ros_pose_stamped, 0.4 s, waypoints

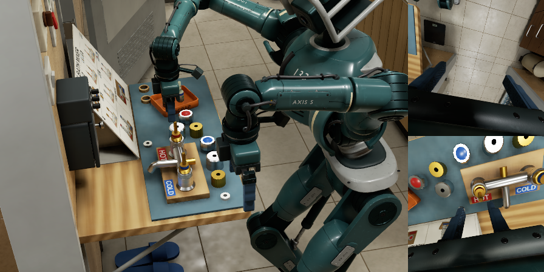R 435 -147 168, 1 0 -100, 1 100 0, 43. L 371 467 395, 0 0 -100, 0 100 0, 110. Base. Camera 601 1456 1263, -13 -80 -59, -98 19 -4
right_pose: {position: {x: 0.4348, y: -0.1469, z: 0.1682}, orientation: {x: 0.003, y: 1.000, z: 0.001, w: 0.004}}
right_gripper: {position: 0.0430}
left_pose: {position: {x: 0.3711, y: 0.4672, z: 0.3950}, orientation: {x: 0.000, y: 1.000, z: -0.001, w: 0.000}}
left_gripper: {position: 0.1100}
base: {forward: 0.0000, left: 0.0000, turn_left: 0.000}

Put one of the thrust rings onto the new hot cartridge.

right_pose: {position: {x: 0.4862, y: -0.1975, z: 0.1282}, orientation: {x: 0.007, y: 1.000, z: 0.000, w: 0.000}}
right_gripper: {position: 0.0431}
left_pose: {position: {x: 0.3713, y: 0.4664, z: 0.3949}, orientation: {x: 0.000, y: 1.000, z: 0.000, w: 0.000}}
base: {forward: -0.0002, left: -0.0001, turn_left: 0.000}
